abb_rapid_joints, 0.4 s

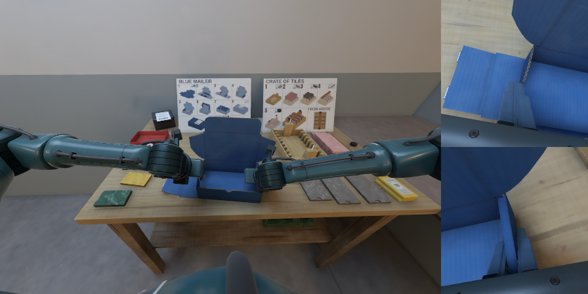R joints 96 29 -117 114 42 -69 102, 503 -93 23, 63 0 -78, 1 -100 1, 9. L joints 90 45 -98 131 47 -83 90, 452 140 90, 61 0 -79, -1 -100 0, 0. Torso joints 333. Base. Head 6 37. Camera 115 9 455, 79 8 -60, 10 -99 0
T_ROB_R: MoveAbsJ [95.7,28.7,-116.8,113.9,42.2,-68.9,101.5], vmax, fine, tool0;
T_ROB_R: g_MoveTo 9.0;
T_ROB_L: MoveAbsJ [89.9,45.5,-97.5,130.7,46.9,-82.7,89.6], vmax, fine, tool0;
T_ROB_L: g_MoveTo 0.0;
Set_torso [333.4];
Set_base [0.0,0.0,0.0];
Set_head [5.7,37.1];

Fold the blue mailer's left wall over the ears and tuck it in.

T_ROB_R: MoveAbsJ [96.0,28.1,-117.5,113.6,42.3,-69.2,102.2], vmax, fine, tool0;
T_ROB_R: g_MoveTo 0.0;
T_ROB_L: MoveAbsJ [94.3,51.8,-94.4,121.5,71.3,-80.5,71.8], vmax, fine, tool0;
T_ROB_L: g_MoveTo 0.1;
Set_torso [329.3];
Set_base [0.0,-0.2,0.0];
